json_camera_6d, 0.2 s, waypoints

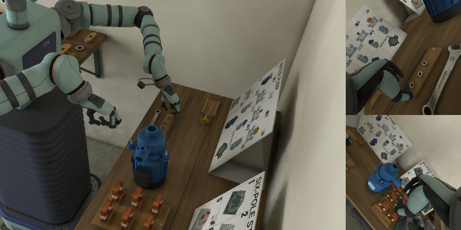R -187 33 950, -8 74 66, 98 19 -9, 11, tips 14 23 91, 14 56 91, 6 36 62. L -11 -9 1357, -7 74 67, -80 -44 40, 12, tips 14 -22 90, 15 -55 91, 5 -36 62. Base. Camera 938, 8 -74 -67
{"right": {"position": [-0.187, 0.033, 0.950], "rotation": [0.195, -0.640, 0.744, 0.977, 0.190, -0.093], "gripper": 0.011, "thumb": [0.014, 0.023, 0.091], "index": [0.014, 0.056, 0.091], "middle": [0.006, 0.036, 0.062]}, "left": {"position": [-0.011, -0.009, 1.357], "rotation": [-0.591, 0.512, -0.623, -0.804, -0.440, 0.400], "gripper": 0.012, "thumb": [0.014, -0.022, 0.090], "index": [0.015, -0.055, 0.091], "middle": [0.005, -0.036, 0.062]}, "base": [0.000, 0.000, 0.000]}

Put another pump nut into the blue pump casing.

{"right": {"position": [-0.187, 0.033, 0.950], "rotation": [0.195, -0.639, 0.744, 0.977, 0.189, -0.093], "gripper": 0.011, "thumb": [0.013, 0.022, 0.091], "index": [0.014, 0.056, 0.092], "middle": [0.006, 0.036, 0.063]}, "left": {"position": [-0.011, -0.007, 1.360], "rotation": [-0.595, 0.511, -0.620, -0.800, -0.445, 0.402], "gripper": 0.013, "thumb": [0.014, -0.021, 0.091], "index": [0.015, -0.058, 0.092], "middle": [0.005, -0.036, 0.063]}, "base": [0.000, 0.000, 0.000]}
